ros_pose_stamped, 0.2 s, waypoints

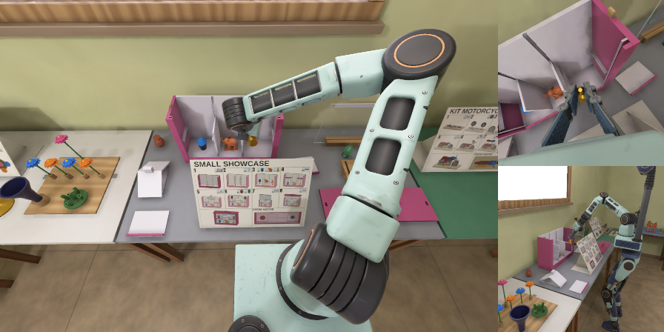R 536 115 240, 56 -16 -81, -27 -96 1, 16. Base. Camera -9 134 811, 56 -1 -83, -1 -100 0
pose: {position: {x: 0.5359, y: 0.1147, z: 0.2397}, orientation: {x: 0.943, y: -0.127, z: 0.304, w: 0.044}}
gripper: {position: 0.0159}
base: {forward: 0.0000, left: 0.0000, turn_left: 0.000}

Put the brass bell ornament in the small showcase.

pose: {position: {x: 0.5896, y: 0.0873, z: 0.1571}, orientation: {x: 0.943, y: -0.130, z: 0.304, w: 0.045}}
gripper: {position: 0.0100}
base: {forward: 0.0002, left: 0.0000, turn_left: 0.000}
